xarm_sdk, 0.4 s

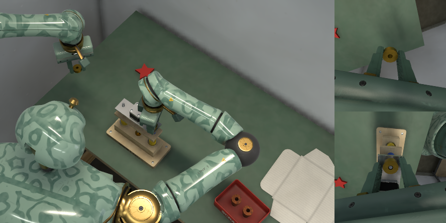R 417 -164 191, 0 0 -100, -100 4 0, 35. L 506 120 239, 1 0 -100, -57 82 -1, 26. Base. Camera -310 -382 1578, 49 12 -86, 31 -95 4
right.set_servo_cartesian([416.9, -164.4, 191.2, -179.9, -0.2, -92.2])
right.set_gripper_position(268)
left.set_servo_cartesian([506.2, 119.5, 238.7, -179.7, 0.3, -145.2])
left.set_gripper_position(204)
base.move(0.0, 0.0, 0.0)

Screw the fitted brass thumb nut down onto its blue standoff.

right.set_servo_cartesian([416.5, -164.0, 191.6, -180.0, -0.2, -35.8])
left.set_servo_cartesian([506.1, 119.7, 238.9, -179.7, 0.3, -145.2])
left.set_gripper_position(0)
